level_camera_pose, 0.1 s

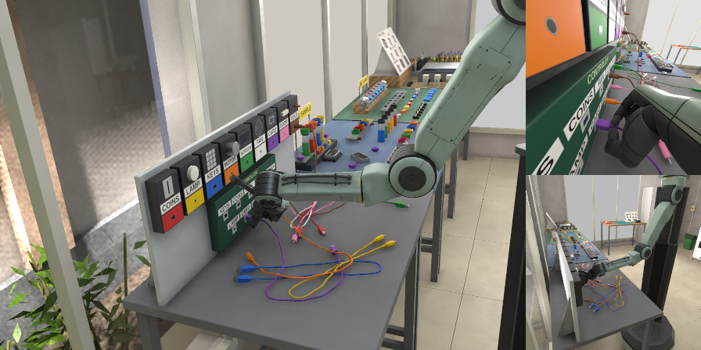R -69 655 1298, -42 85 30, 53 -3 84, 0, tips 21 42 130, 25 65 130, 8 54 75, -14 51 67. Base. Camera 1550, -3 36 93, 100 8 0
R483664575458585530553497584000t500500500i500500500m500500500r500500500 B500500500

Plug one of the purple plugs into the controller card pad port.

R480664576457585530553497585000t503517491i503485492m500499501r500499501
